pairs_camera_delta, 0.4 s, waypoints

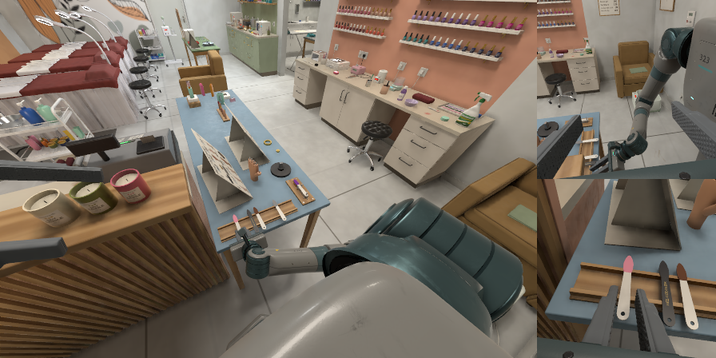R -120 230 782, -34 -9 94, 90 -31 30, 25. L -269 35 250, 89 4 45, 34 61 -72, 128. Base. Camera 780, 0 -69 -72

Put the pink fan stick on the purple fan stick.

R: position x=-2 y=+14 z=+22 rotation rx=+0.5 ry=-0.2 rz=+0.1 | L: position x=+0 y=+0 z=+0 rotation rx=+0.1 ry=+0.0 rz=+0.0
